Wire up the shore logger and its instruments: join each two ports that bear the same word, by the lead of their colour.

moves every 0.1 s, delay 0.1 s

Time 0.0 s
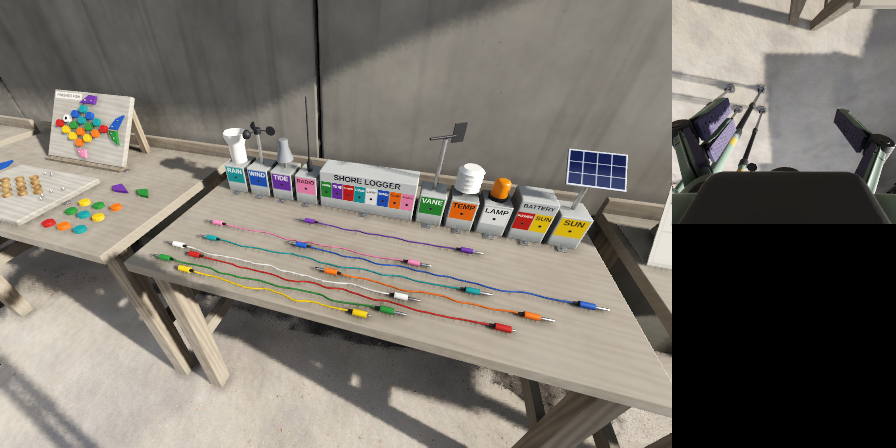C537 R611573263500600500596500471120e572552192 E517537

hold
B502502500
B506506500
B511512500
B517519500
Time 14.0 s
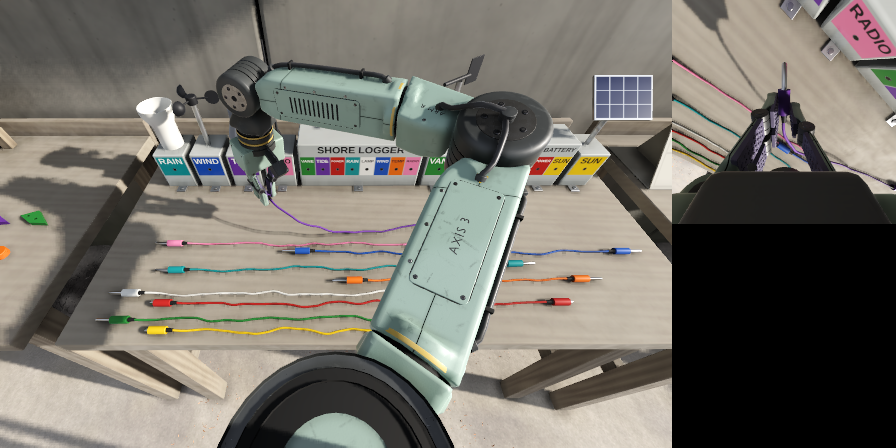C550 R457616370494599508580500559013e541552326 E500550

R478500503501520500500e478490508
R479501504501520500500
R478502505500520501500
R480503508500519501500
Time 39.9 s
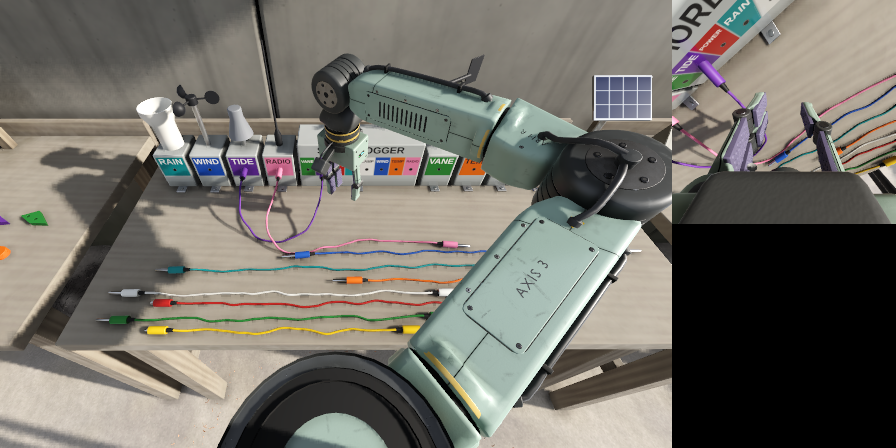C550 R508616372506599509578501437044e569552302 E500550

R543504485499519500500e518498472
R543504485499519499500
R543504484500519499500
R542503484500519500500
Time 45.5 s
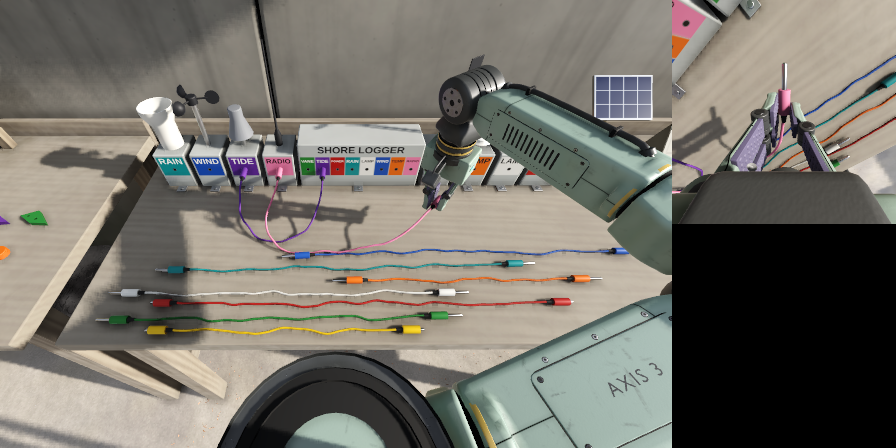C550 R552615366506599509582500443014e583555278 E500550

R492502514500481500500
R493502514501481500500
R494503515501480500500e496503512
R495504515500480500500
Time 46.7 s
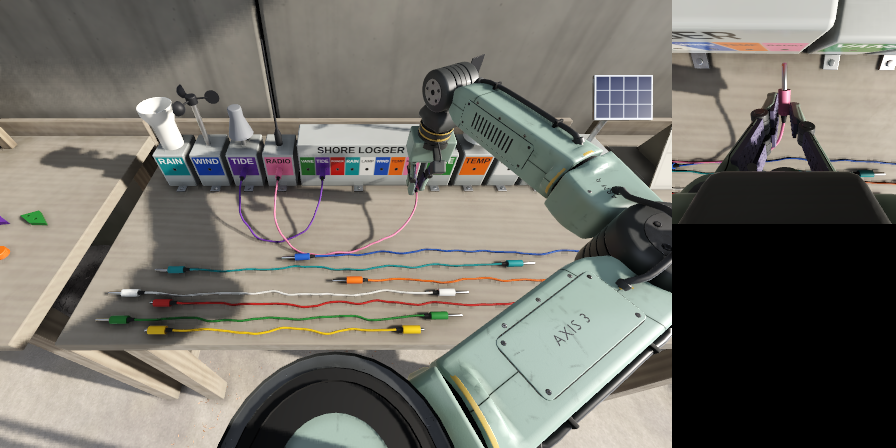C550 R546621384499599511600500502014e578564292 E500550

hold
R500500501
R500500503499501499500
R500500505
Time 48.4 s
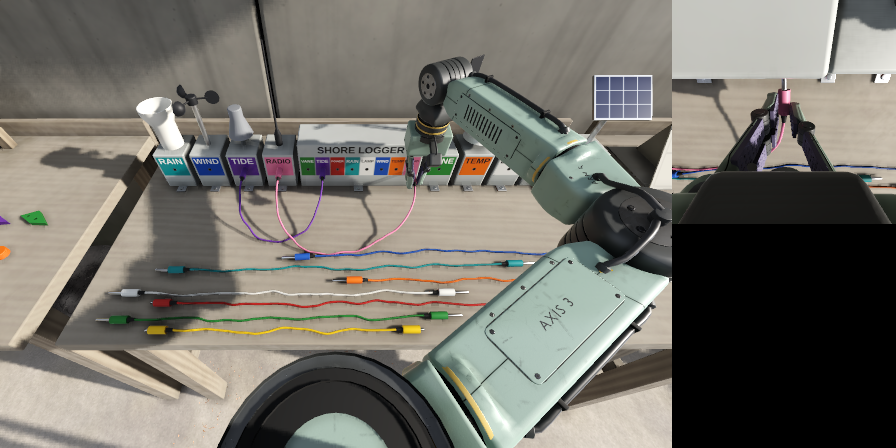C550 R546621390500600509600500501014e574563298 E500550

R500500513
R500501513
R500501513503500500500
R500501514505500500500
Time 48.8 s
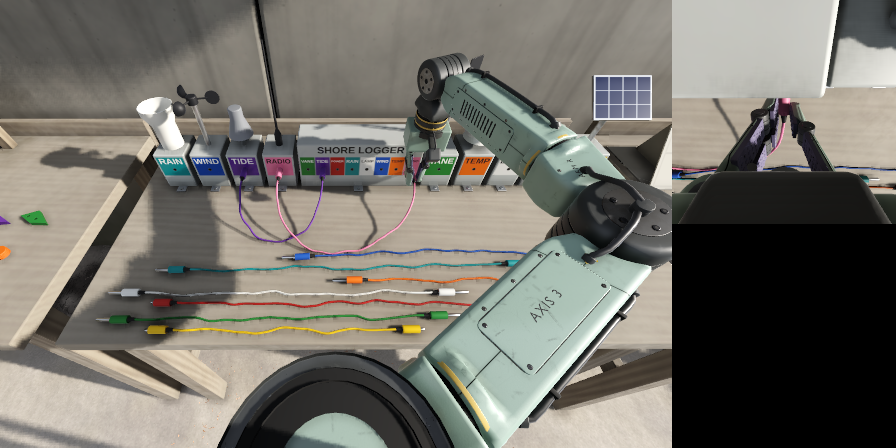C550 R546621392500600508600500501014e573564302 E500550

R500501514506500500500
R500501512
hold
R500501509504500500500
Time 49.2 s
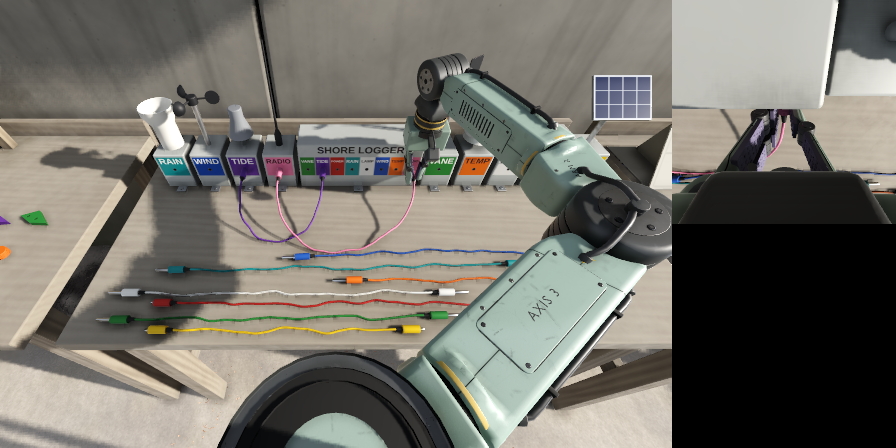C550 R546622394500599510600500501014e572564302 E500550

hold
R500500508
hold
R500500509
R500500510
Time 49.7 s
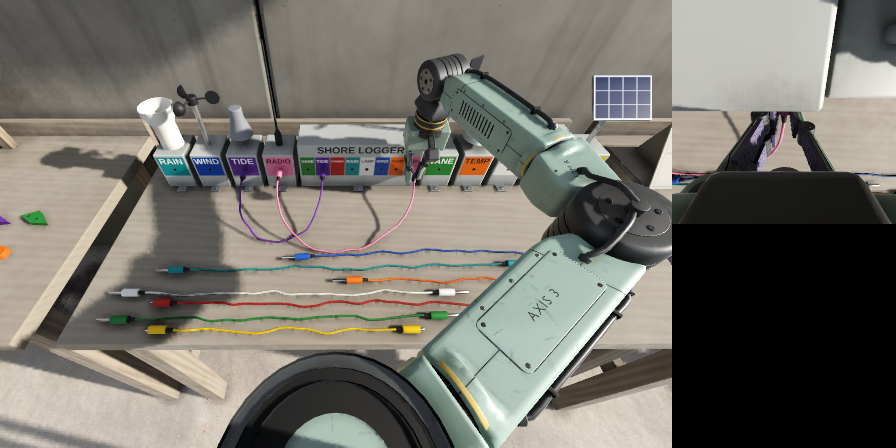C550 R546622394500599511600500501014e573564301 E500550

hold
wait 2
R500500504501500500500
R500500501500500500512
R500500500
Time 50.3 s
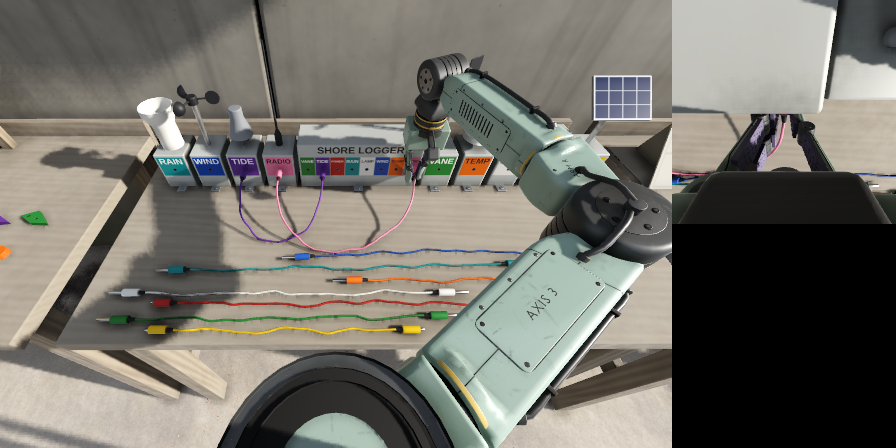C550 R546621394500600510600500501014e572564302 E500550

hold
hold
hold
hold
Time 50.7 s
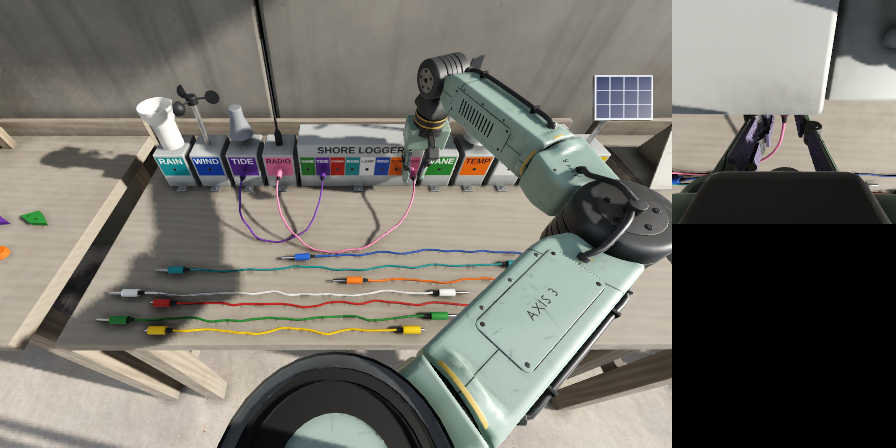C550 R546621394500599511600500501026e572564301 E500550

R500499499
R500492494e502493496
R498483489e503486493
R491479482500495500500
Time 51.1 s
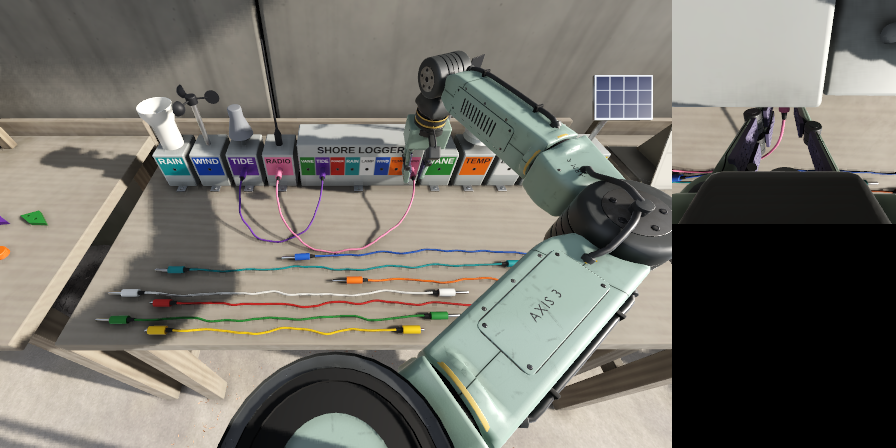C550 R546618392500599511600500501026e573562299 E500550

R483481478500489500518
R478489477500484500500
R475495478500481500500
R474501480500480501500
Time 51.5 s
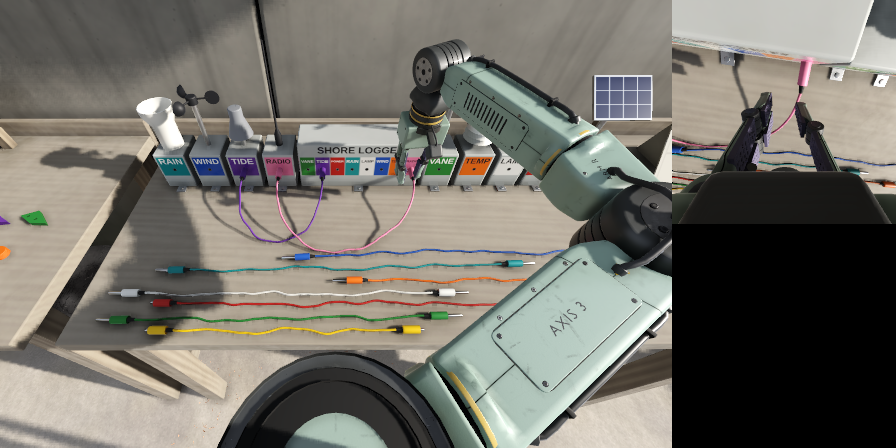C550 R538613383498599511598499521037e576560294 E500550

R473503481500480501500e504501493
R474504481500480501500
R474503481501480501500
R473504481501479501500
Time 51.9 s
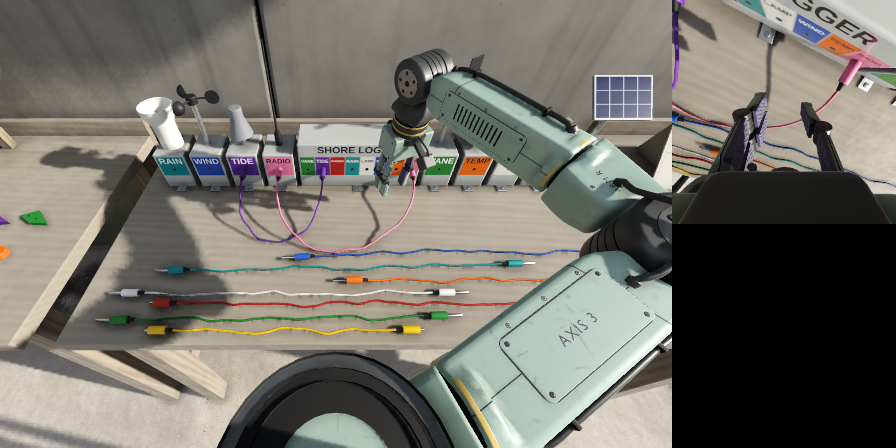C550 R527614375494599511588500548044e578561291 E500550

R474504482500480501500
R474504482500480501500
R473504481500480501500e500504501
R474504481500480501500e499502502
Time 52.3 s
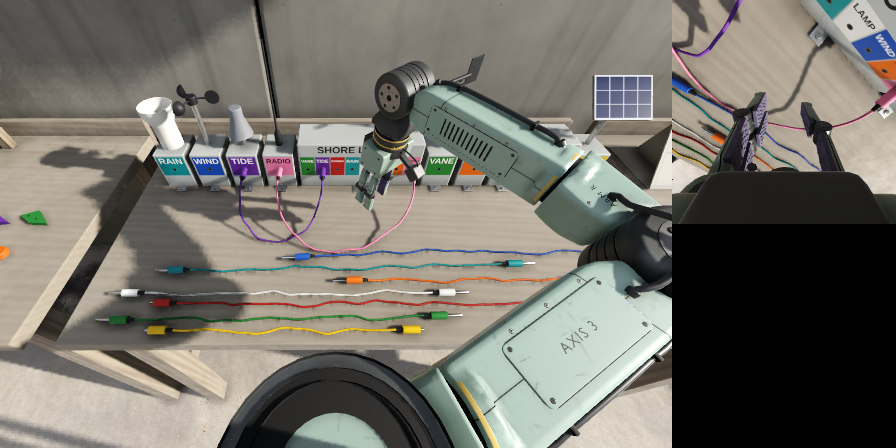C550 R517616367490599510571500571044e579564291 E500550

R474503482500480501500
R473503481500480501500
R474504481500480501500
R474504481500480501500
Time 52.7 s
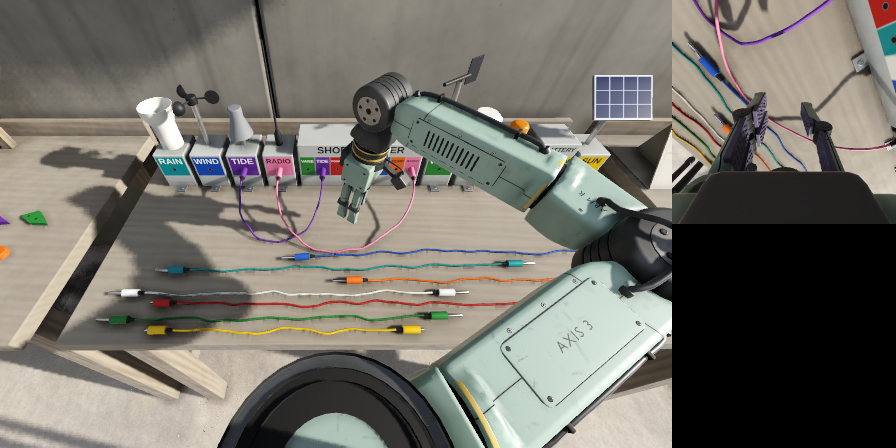C550 R506617360487599507548500588044e578566292 E500550

R473504481500480501500e498506506
R474504482500480501500e496504508
R473504481500479501500e495504510
R474504481500480502500e494506510
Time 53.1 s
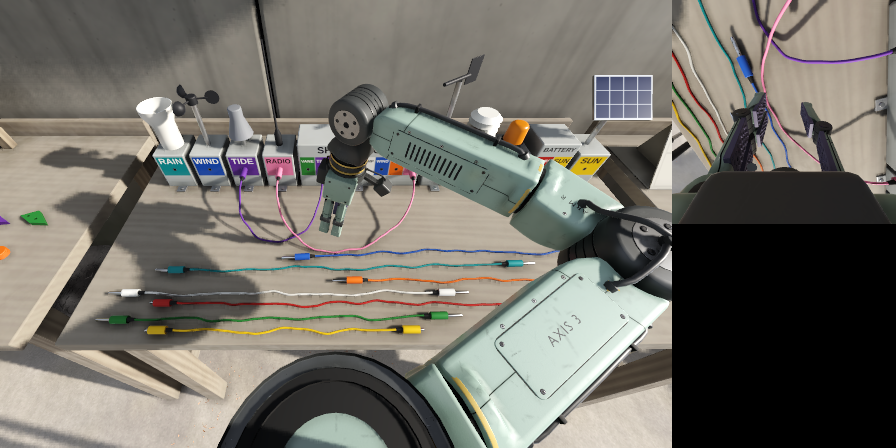C550 R495619352485599503521500598044e577568296 E500550

R474505481500480502500e493506511
R476508482500481501500
R477510484500482501500
R483514488499488501500
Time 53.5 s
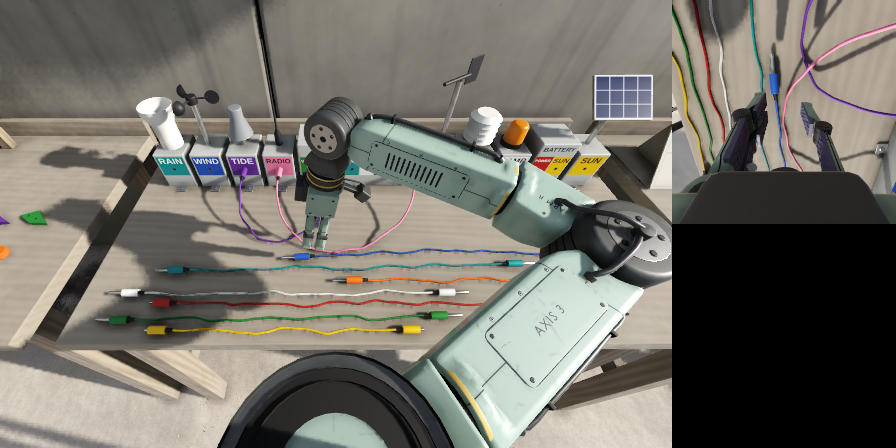C550 R485622344483598499493500600044e574571300 E500550

R491515493499494501500
R496511497
hold
hold
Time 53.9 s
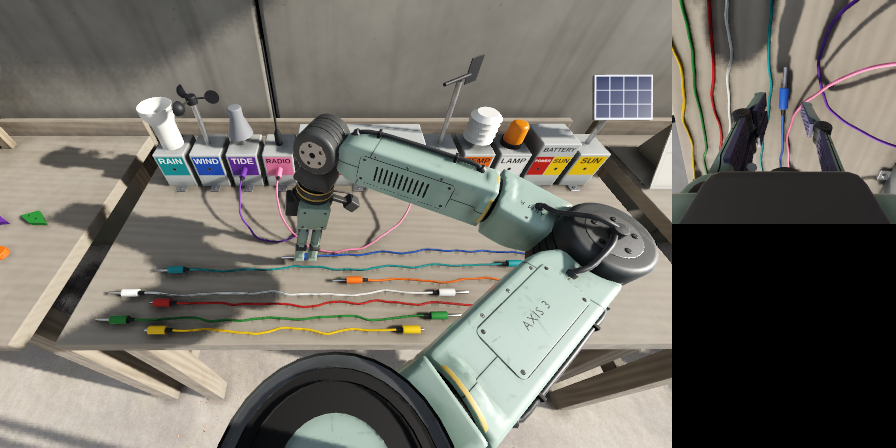C550 R482626343482598497488501599044e573574302 E500550

hold
R500500500
R500501500500500500476
R501506500501501500500
R502512501501502500500
R502516501500503500500
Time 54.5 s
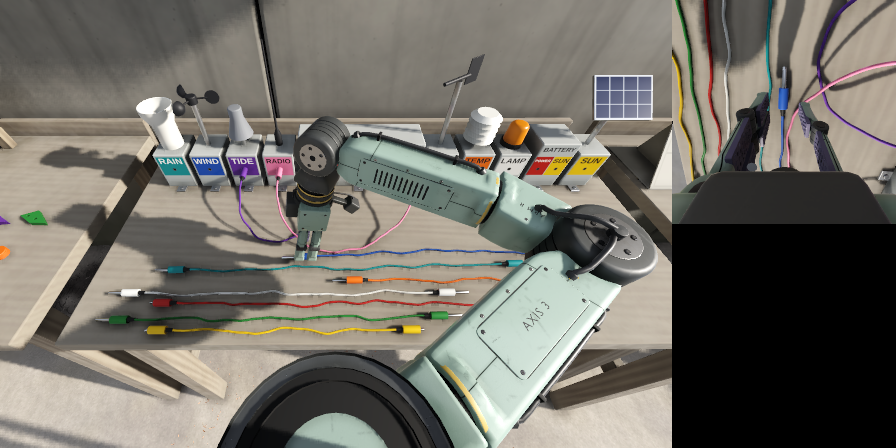C550 R483628343482598498490500599030e573575301 E500550

R501516500500502500500e501503500
R500512500e500502499
R500508500
R500506500
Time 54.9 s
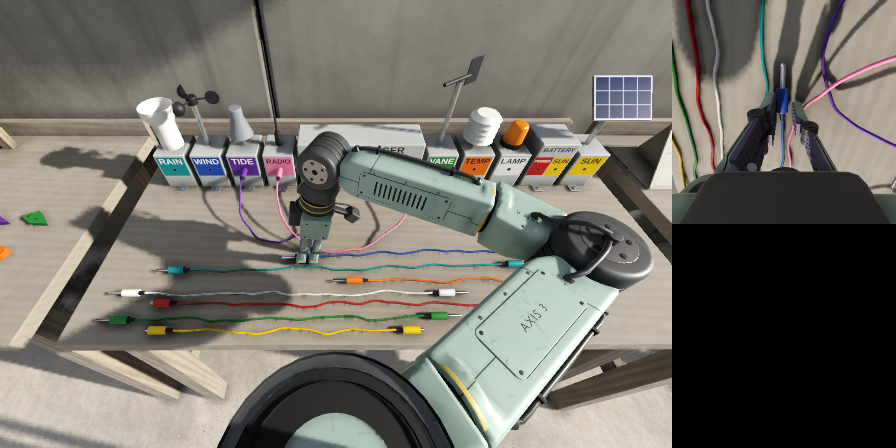C550 R483634343482598499491500600020e574577301 E500550

R500505500
hold
R500502500500500499480
hold
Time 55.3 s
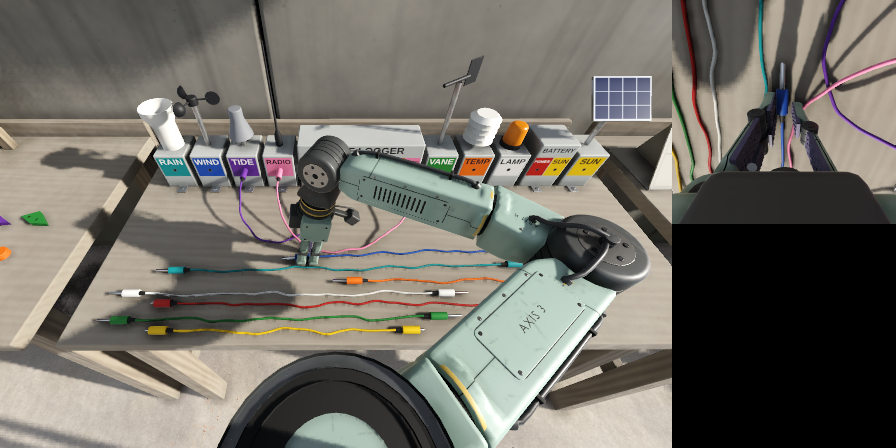C550 R483635343482598499491499600019e574578301 E500550

R500503500
hold
hold
hold
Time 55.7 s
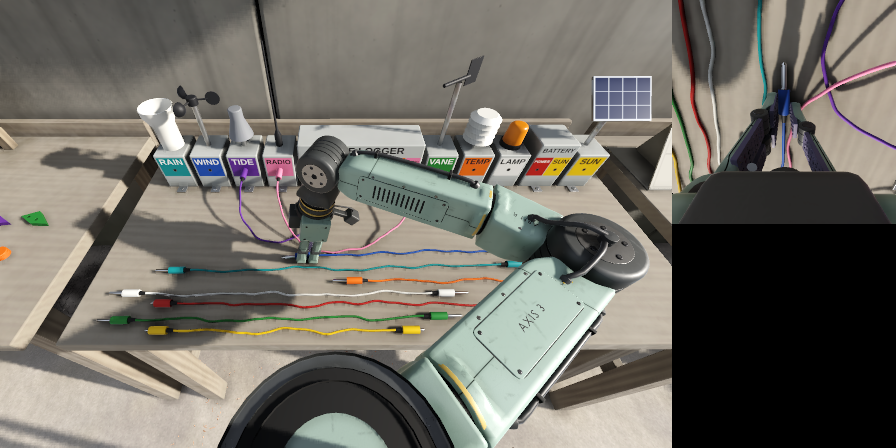C550 R483635343482598499491499600014e574578301 E500550

hold
hold
hold
hold
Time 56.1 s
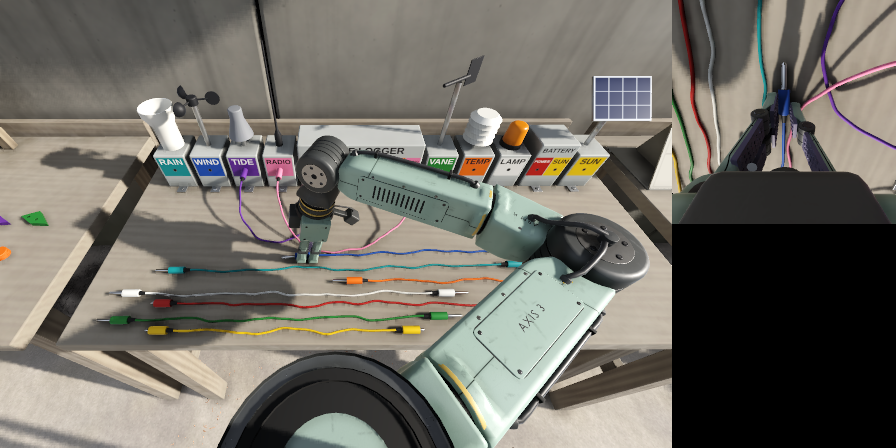C550 R483635343482598499491499600014e574578301 E500550

R500492499499501500500
R499481499499503500500
R497471500500509501500
R495468502500514501500e498480502
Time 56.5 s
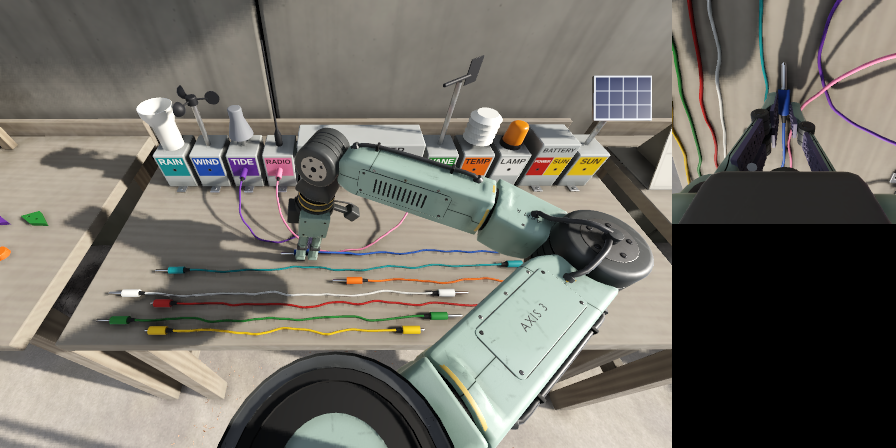C550 R483628343482598500497500600014e573575301 E500550

R489470505500517501500
R482473508500519501500
R475481510500520501500
R471488512500520501500
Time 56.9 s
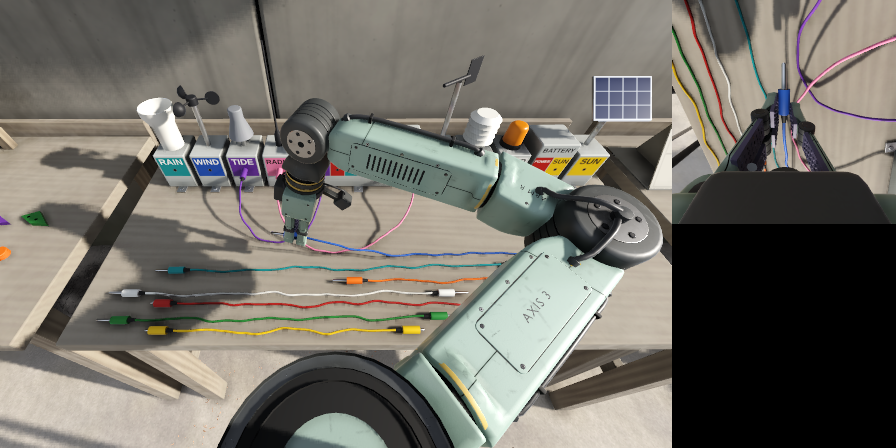C550 R476618346482598505523500597014e569567306 E500550

R469494514501519501500e475484524
R468498514501519501500
R468500514501520501500
R468501514500520501500
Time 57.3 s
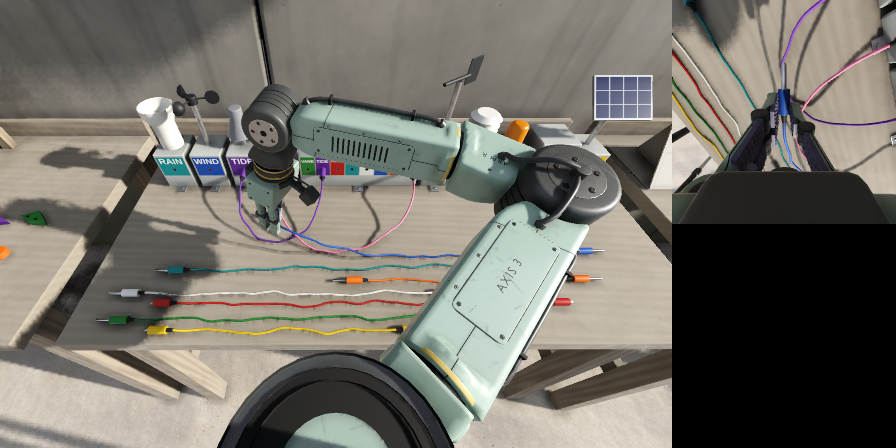C550 R463616351483598510549500587014e559561316 E500550

R468501514501519501500
R468500514501519501500e470489520
R468500513501520501500e468488519
R468500514501520501500e467490518
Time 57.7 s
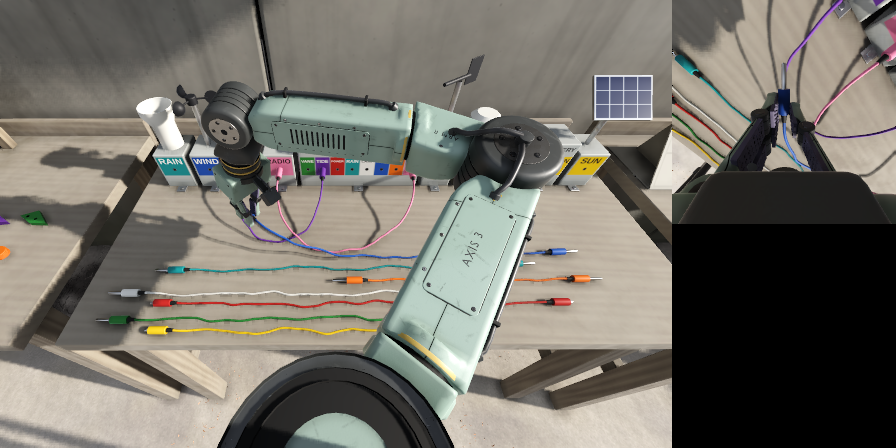C550 R450616357486598515571500571014e546557324 E500550

R468500513501519501500e466493517
R469500514501519501500e464494516
R469500513501519501500e463495515
R468500514501520500500e462495514
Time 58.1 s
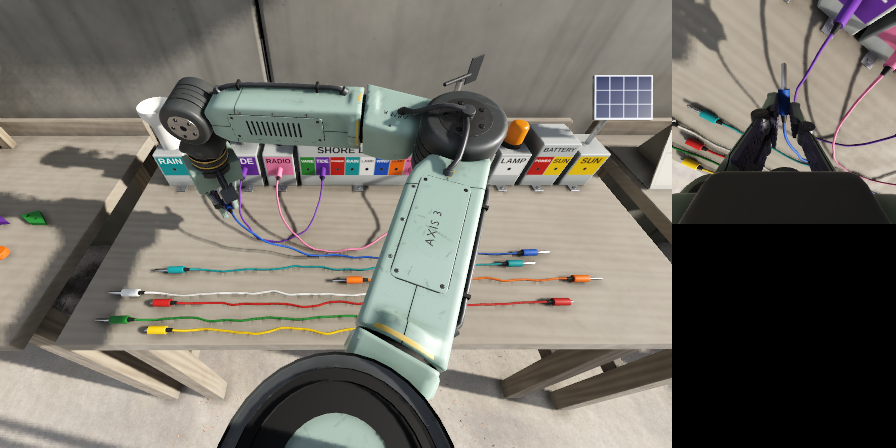C550 R437616362490598519587500549014e532554331 E500550

R468500514501520500500e461495512
R469501515501520500500e461497510
R470503517501520501500e462501509
R473505520502519501500e464501507
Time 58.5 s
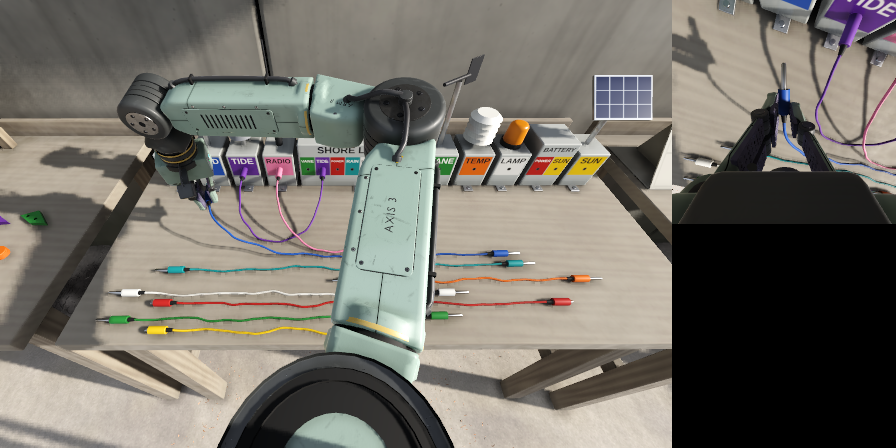C550 R424616368496597522597499523014e515553335 E500550

R478509524502517501500
R484512526501515500500
R492512524501510500500
R497511519
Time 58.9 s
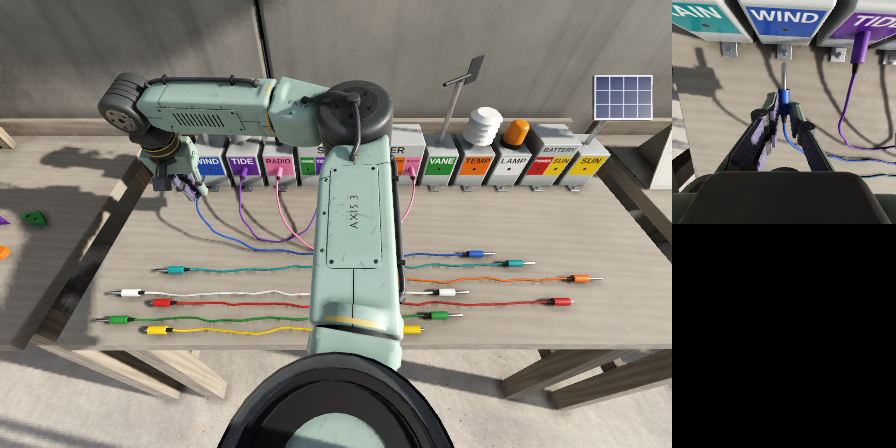C550 R417621378501597523600499502014e503556337 E500550

R500506511
hold
hold
hold
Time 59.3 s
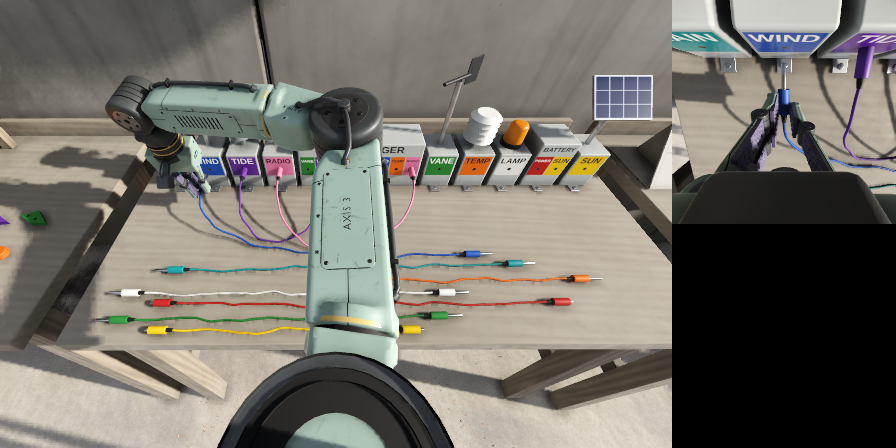C550 R417622381500597524600499501014e503558338 E500550

R501499503499500501500
R501499506
R500499508
R499500507
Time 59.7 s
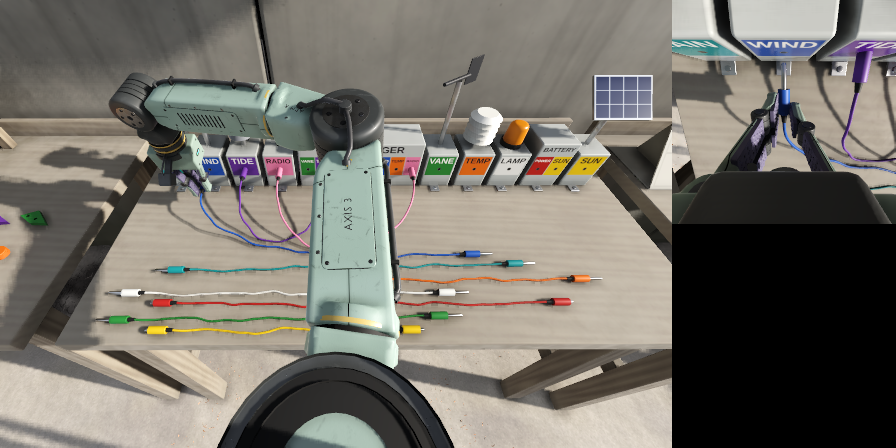C550 R417622383499597523600500501014e503558338 E500550

R500500507
R500500508e496498500
R500499509
R500499510
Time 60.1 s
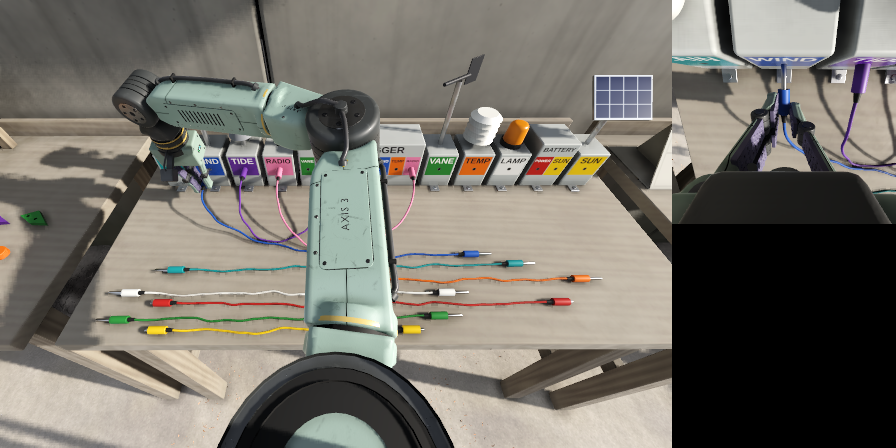C550 R417622386500597523600500501014e501558338 E500550

R500499511
R500499511
R500499514
R500499514
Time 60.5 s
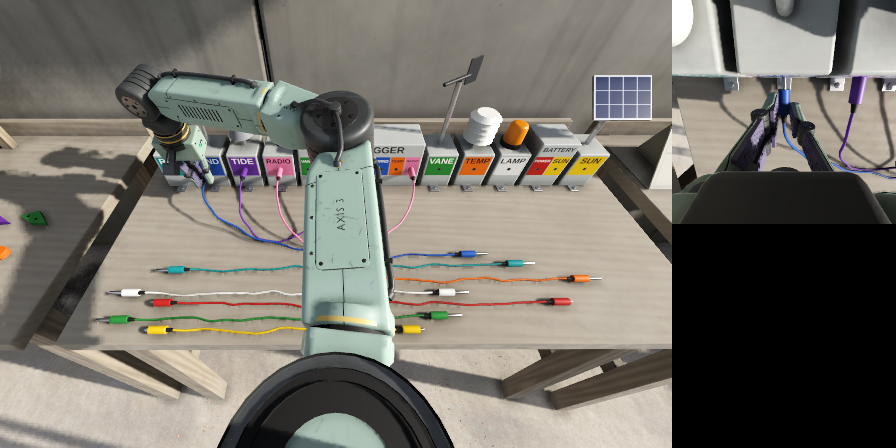C550 R417622390500597522600500501014e499559338 E500550

R500500513503500500500
R500501512504500501500
R500500510505500501500
R500501510
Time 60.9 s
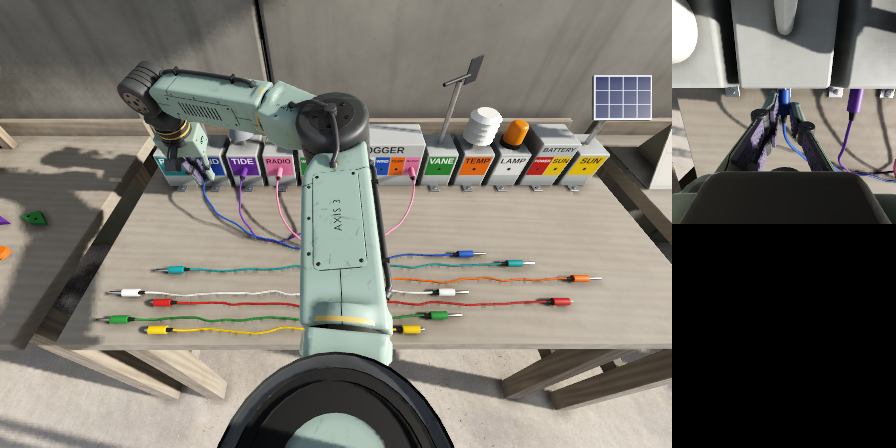C550 R417622392499597524600500501014e499560338 E500550

R500501508
R500501507503500500500
hold
hold
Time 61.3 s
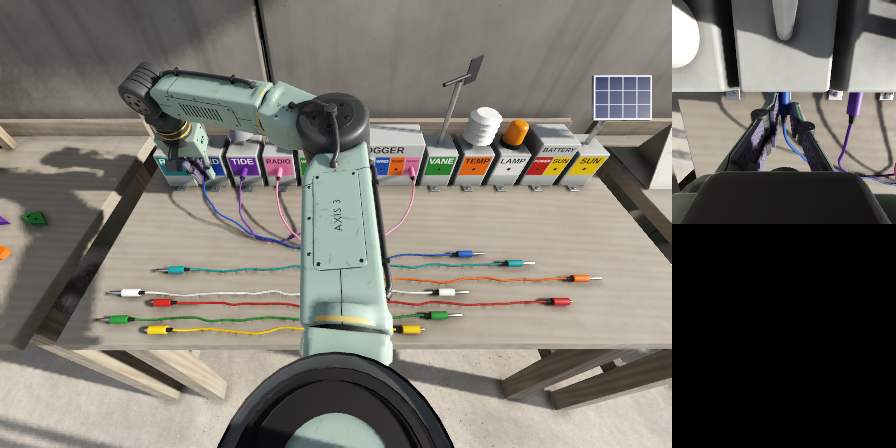C550 R417622393500597525600500501014e498560338 E500550

R500500504501500500500
R500500501499500500512
R500500500
hold
hold
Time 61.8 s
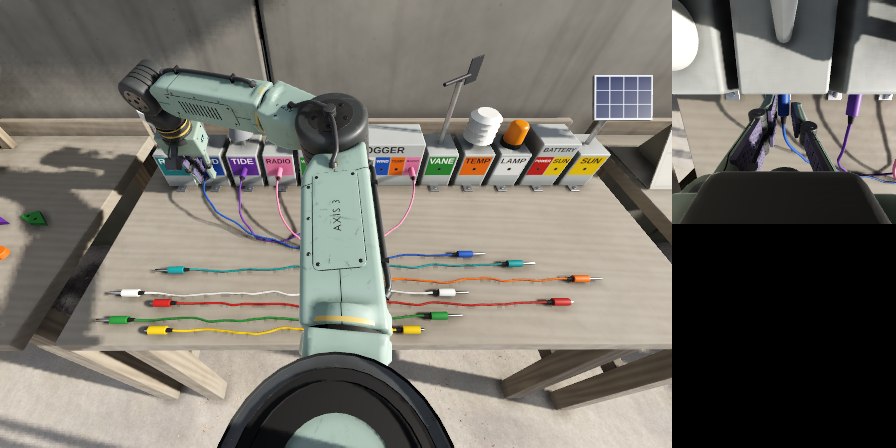C550 R417622392500597523600500501025e498560338 E500550

R501498499
R501492496e504492498
R503484491e507487497
R514478484499503500500e518484496
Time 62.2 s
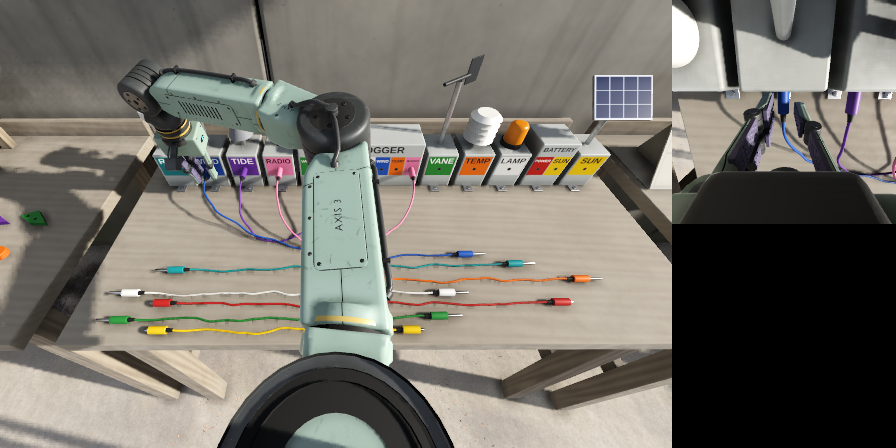C550 R417619391500597524600500501026e500557337 E500550

R528479480499507500518e530484495
R542487481498512500500e539486493
R550495482498515500500e544490491
R554501483498517500500e546493489
